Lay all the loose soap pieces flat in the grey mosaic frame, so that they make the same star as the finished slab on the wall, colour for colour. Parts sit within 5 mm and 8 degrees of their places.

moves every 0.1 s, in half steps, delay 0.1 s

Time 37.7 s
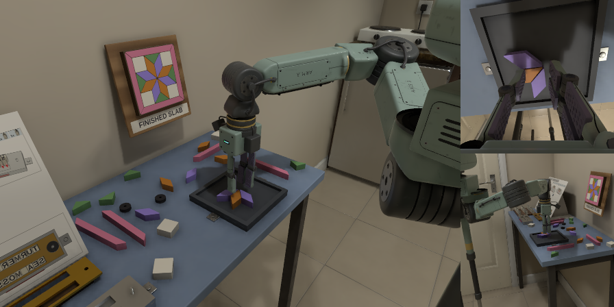C530 R502611412500600500579500561034e587544437

R399500580502566501500e417498504
R404504579502564501500
R413504572502558501500
R434508552502544501500
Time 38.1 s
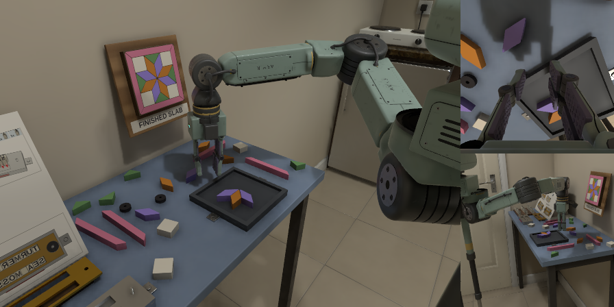C530 R483611428501600499598499521034e570545437

R454508535503530503500
R477506518
R493502508
R500500500502500501500
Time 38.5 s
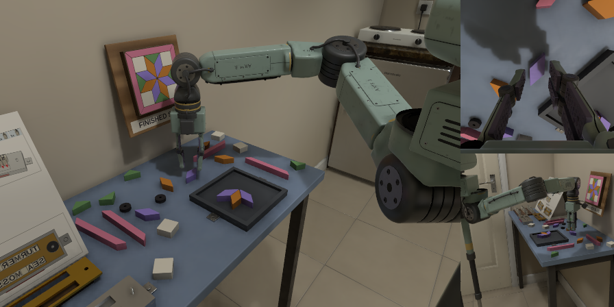C530 R475612434500600500600500503034e565545437

hold
R500500500
R500502500
R502512501
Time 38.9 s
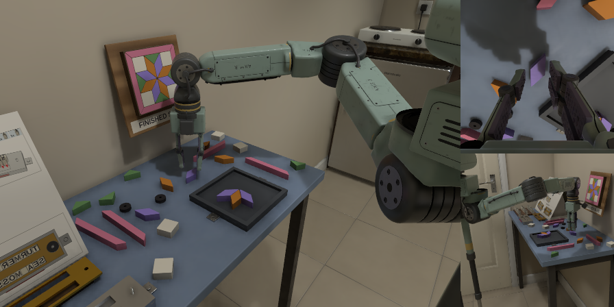C530 R475612434500600500600500503034e565545437

R502522501
R502528501
R500524500
R500514500
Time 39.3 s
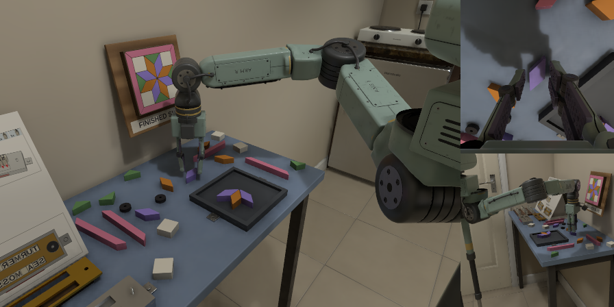C530 R475617435500600500600500503034e565547438

R500506500
hold
hold
R500500500500502500484
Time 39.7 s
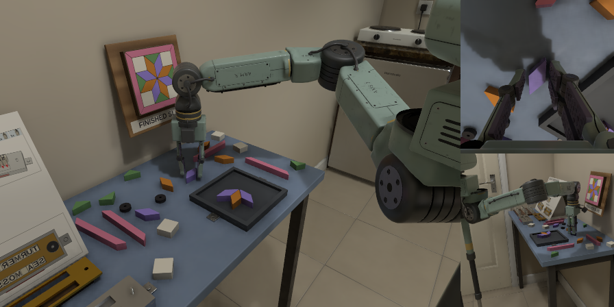C530 R475618435500600500600500503034e565548438

hold
hold
hold
hold
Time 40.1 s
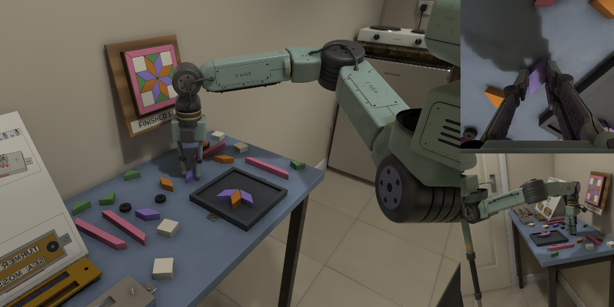C530 R475618435500600500600500502024e565548438

hold
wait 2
R500480500
R503460499500496500500
R515452492500486500500
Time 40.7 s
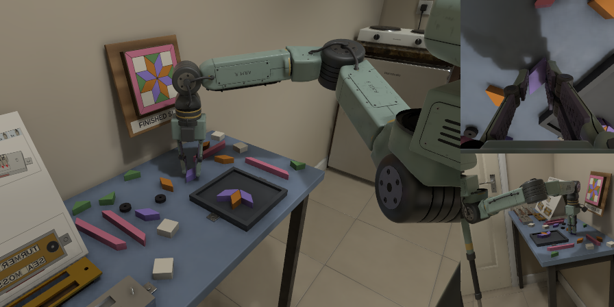C530 R475613434500600500600500504024e565546437

R533462484498470499500
R551474473498454499500
R564482467500442500500
R572488461500436500500
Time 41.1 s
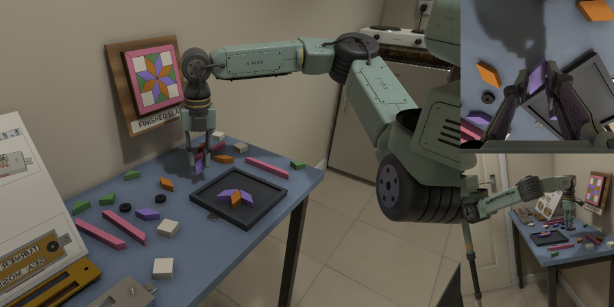C530 R486608429499600501593500537024e575543437

R572496461498434499500
R569504464499438497500
R561508468499444497500
R549510474499456497500
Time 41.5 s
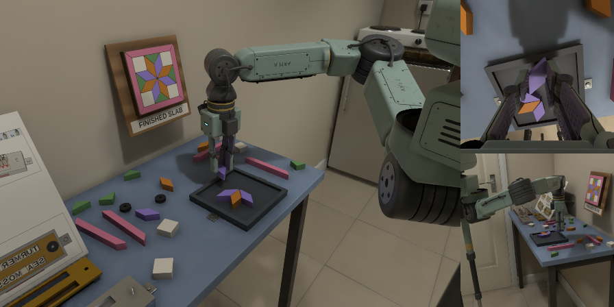C530 R500608421500600501570500572024e588545437

R531510483498470499500
R516506491
R505502497500494500500e503510503
hold
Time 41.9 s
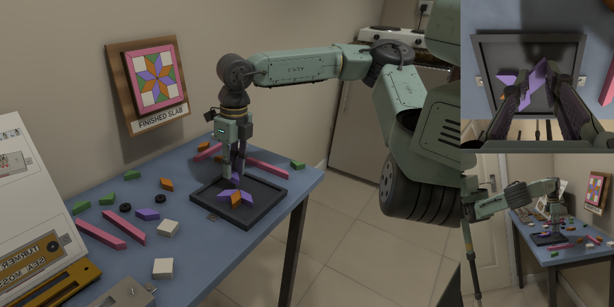C530 R503609420500600500562500578024e592547437

hold
hold
R500504500
R498510499
R498512499
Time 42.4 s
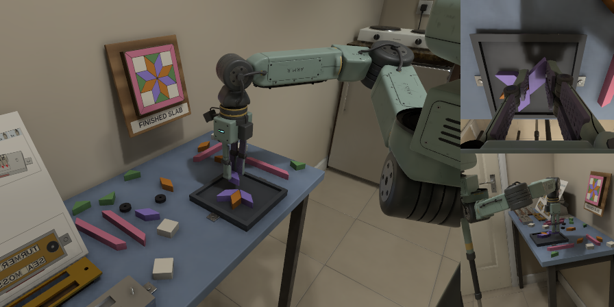C530 R503610420500600500562500578024e591548438

R500512500
R500512500
R500512500
R500512500
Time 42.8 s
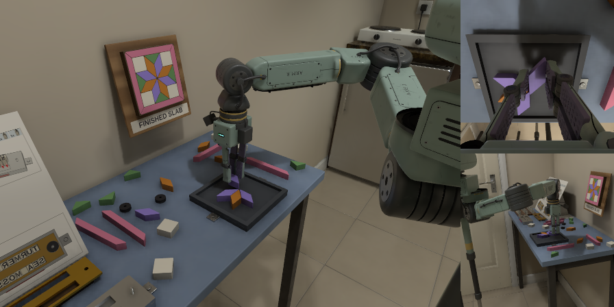C530 R502613420500600500562500578024e591549438

R500512500
R500512500
R500510500
hold
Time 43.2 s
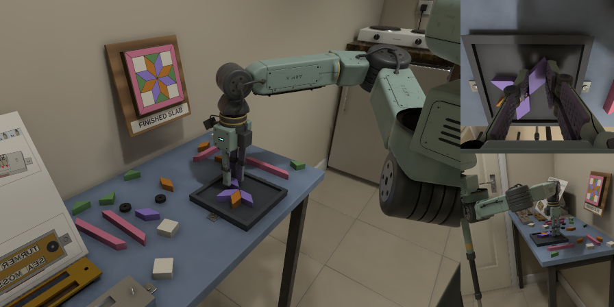C530 R502615420500600500562500578024e591550438

hold
hold
R500500500500500500510
R500500500500500500507
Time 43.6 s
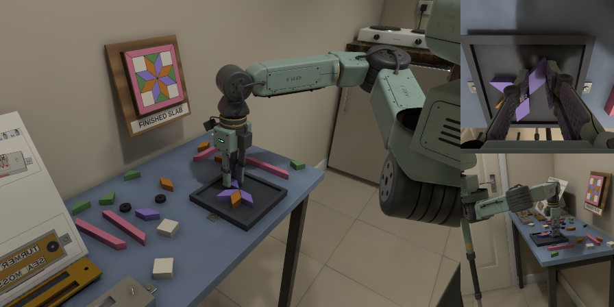C530 R502615420500600500562500578027e591550438

hold
hold
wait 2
R500486500500500500505
R497474497
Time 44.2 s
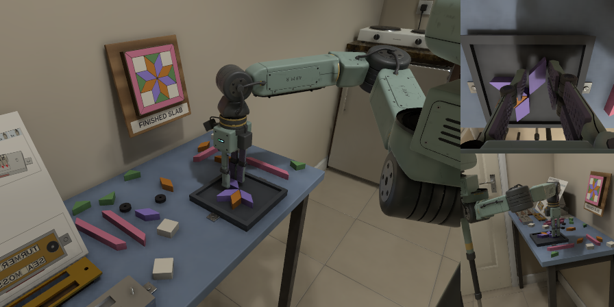C530 R502614420500600500562500578032e591550438

R479474487
R456486475500498500500
R427494459500494500500
R410498447500494500500
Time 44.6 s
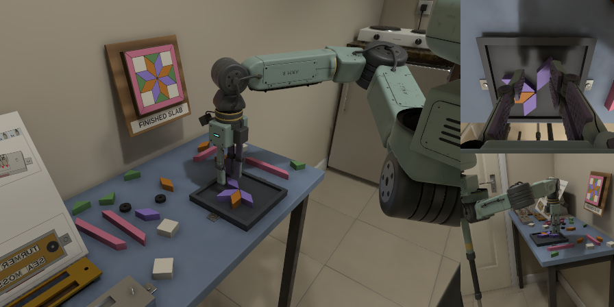C530 R494611415500600500561500579036e582547438

R404498440500494500500
R400498439500494500500
R402500440500494500500
R404502440499494502500
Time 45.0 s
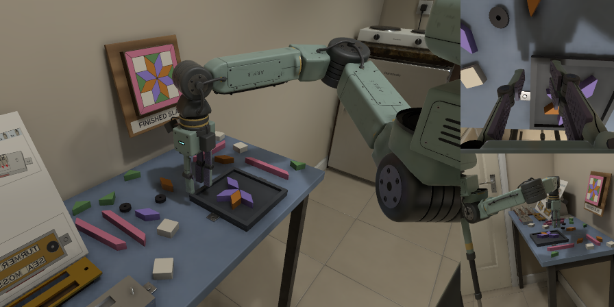C530 R474610403501600500557499582036e558546436

R409504444499494502500
R415506450499494502500
R437508462
R456508475
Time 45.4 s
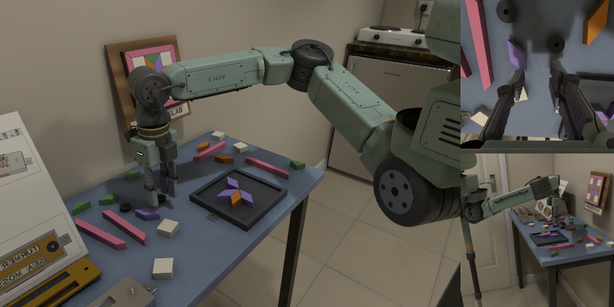C530 R457612392501600500554500584036e539547430

R479506489
hold
hold
hold
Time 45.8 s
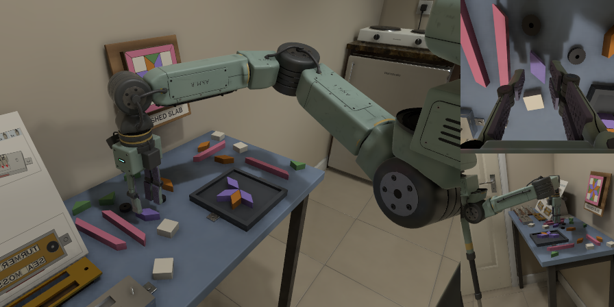C530 R455612391500600500554500584036e537548429

R502510501500498500500
R504522501
R504528501500498500500
R502526501
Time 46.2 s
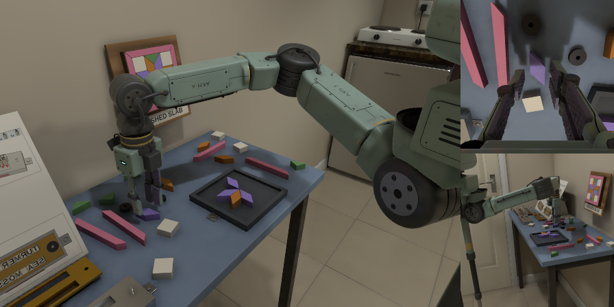C530 R455615391500600500553500585036e537550429

R500516500
hold
hold
hold
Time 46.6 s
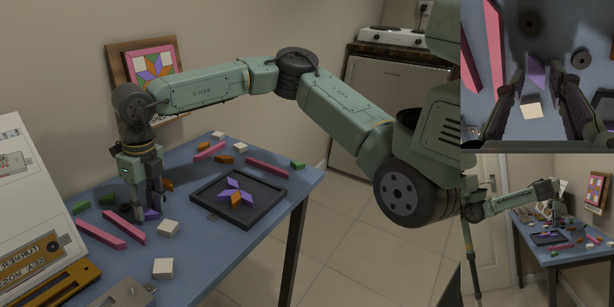C530 R455618391500600500553500585036e537551430

R500500500500500500482
hold
hold
hold
hold
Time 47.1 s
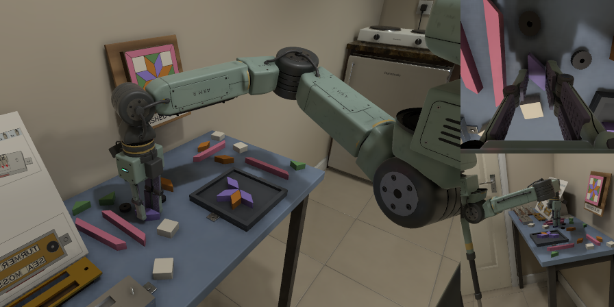C530 R455618391500600500553500585024e537551430

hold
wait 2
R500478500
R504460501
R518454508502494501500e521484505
